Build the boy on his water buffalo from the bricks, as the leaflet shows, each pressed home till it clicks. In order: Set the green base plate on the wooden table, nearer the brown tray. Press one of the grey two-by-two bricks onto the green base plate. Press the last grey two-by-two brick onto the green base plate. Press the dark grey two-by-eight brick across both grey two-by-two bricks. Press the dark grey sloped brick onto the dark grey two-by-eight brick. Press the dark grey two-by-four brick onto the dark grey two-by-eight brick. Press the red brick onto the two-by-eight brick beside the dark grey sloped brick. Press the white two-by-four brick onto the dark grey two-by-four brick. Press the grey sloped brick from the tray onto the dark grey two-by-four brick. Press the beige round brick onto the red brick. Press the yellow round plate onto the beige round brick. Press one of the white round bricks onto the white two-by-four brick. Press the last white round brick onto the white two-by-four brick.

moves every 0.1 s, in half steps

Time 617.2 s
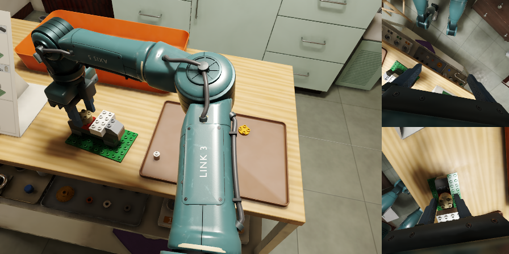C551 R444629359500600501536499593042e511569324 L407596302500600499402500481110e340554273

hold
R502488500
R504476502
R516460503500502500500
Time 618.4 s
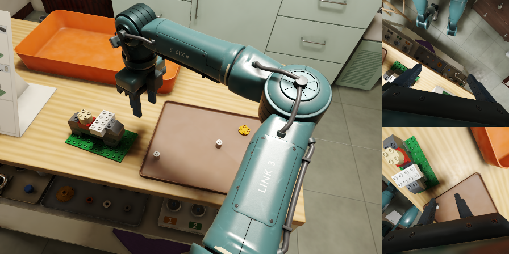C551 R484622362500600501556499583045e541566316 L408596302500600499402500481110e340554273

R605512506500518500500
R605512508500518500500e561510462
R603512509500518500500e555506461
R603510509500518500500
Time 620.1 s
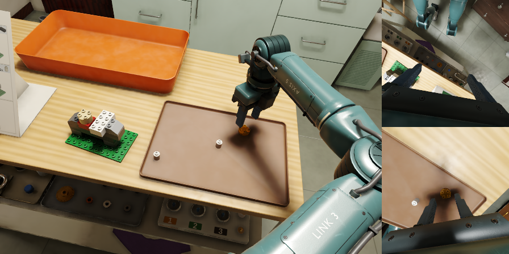C551 R548635367500600500584500554045e569577295 L408596302500600499402500481110e340554273

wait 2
R500506500
R500512500
R500522500
R500532500e500504500
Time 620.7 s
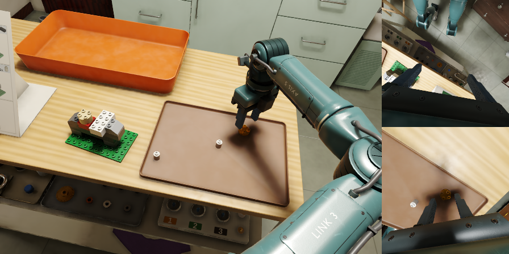C551 R548637367500600500584500554045e569578295 L408596302500600499402500481110e340554273

R502536500e500504500
R500534500e500506500
R500526500e500506500
R500516500e500500498
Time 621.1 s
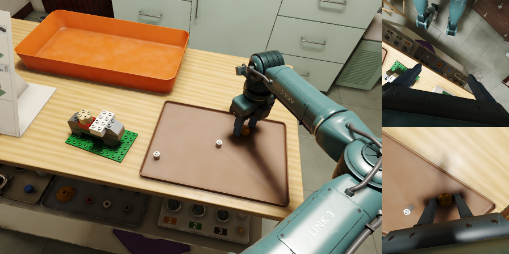C551 R548645367500600500584500554045e569579295 L408596302500600499402500481110e340553273

hold
hold
hold
R500500500500500500460
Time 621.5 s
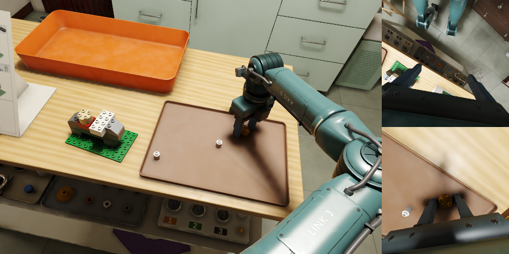C551 R548645367500600500584500554045e569579295 L407596302500600499402500481110e340554273

R500500500500500500460
R500500500500500500460
R500500500500500500464
hold
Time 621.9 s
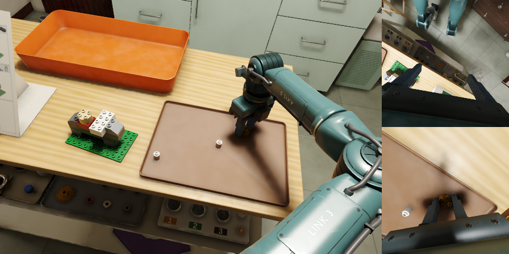C551 R548646367500600500584500555030e569579295 L408596302500600499402500481110e340554273

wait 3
R500492500
R500478500
R498456500500498500500
R492440501500494500500
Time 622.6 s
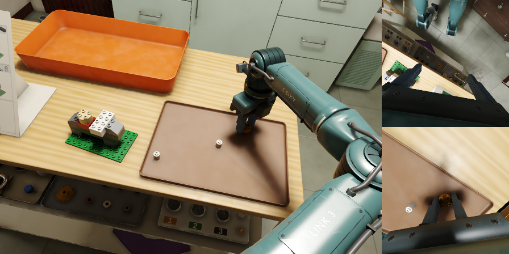C551 R548641367500600500584500555030e569578295 L408596302500600499402500481110e340554273

R470432499500490500500
R445434495500486500500
R421452495500484500500
R405474495500484500500
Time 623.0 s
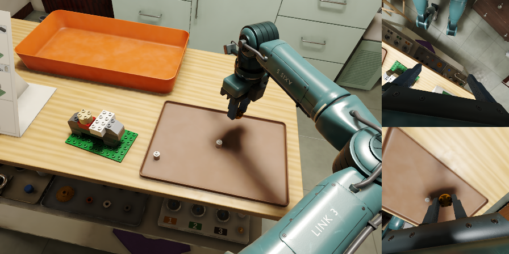C551 R537627366500600501578499563030e566574297 L408596302500600499402500481110e340554273

R399486493500482500500
R397488493500482500500e465482533
R399490493498484500500e459480536
R397488493498484502500e455480536
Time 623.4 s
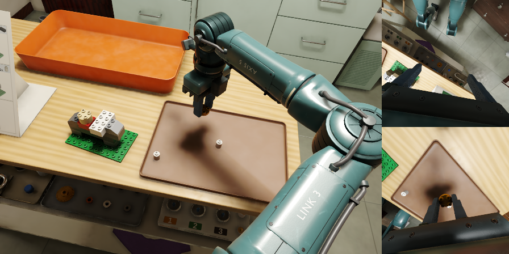C551 R517624365501600501570499571030e559570304 L408596302500600499402500481110e340553273

R397488493500482502500
R399488493500482502500
R399490493500484500500
R399488493500484500500
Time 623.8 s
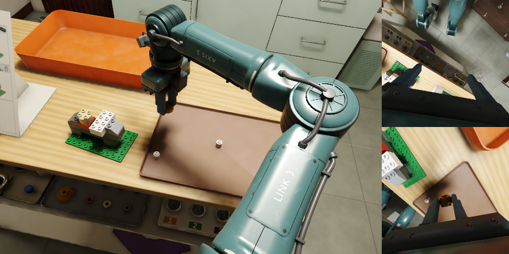C551 R491622363500600500559500581030e547567313 L408596302500600499402500481110e340553273

R399488493500482500500
R399488493500482502500e428484529
R399488493500484502500
R399488493502484502500
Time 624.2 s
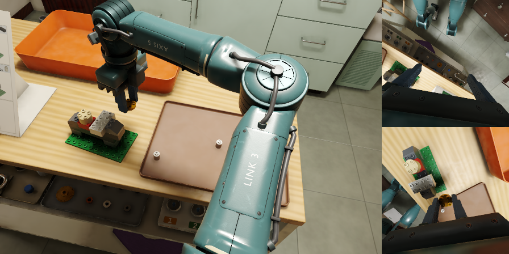C551 R468619362500600500547500588030e531564319 L408596302500600499402500481110e340554273

R399490495500482500500
R403492495500484500500
R417504496500488500500
R437518496500492502500
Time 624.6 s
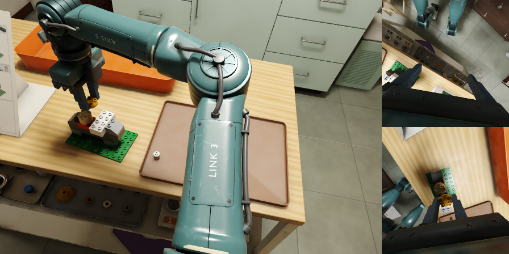C551 R448618360500600500537500593030e513564323 L407596302500600499402500481110e340553273

R466524497500496502500
R488520499
R498512500
hold
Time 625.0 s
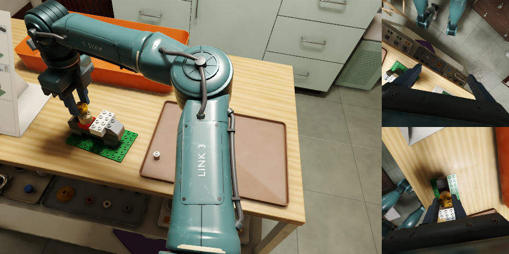C551 R443622360499600500535500594030e509566324 L408596302500600499402500481110e340553273

hold
R500500500
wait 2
R502504498
R504508498
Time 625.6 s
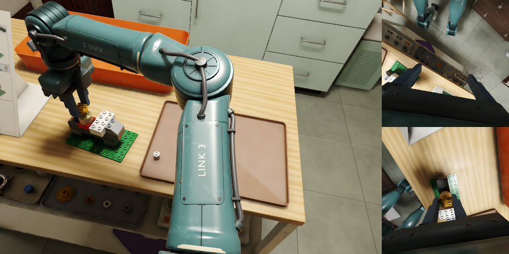C551 R443623360499600500535500594030e509566324 L407596302500600499402500481110e340554273

R506508497
R504508498
R504506498
R504506498
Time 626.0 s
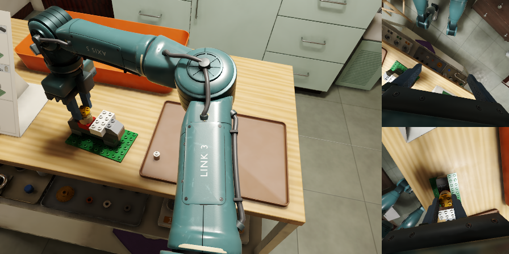C551 R444624359499600500535500594030e510567324 L407596302500600499402500481110e340554273

hold
R502506500
R500508500
R500512500
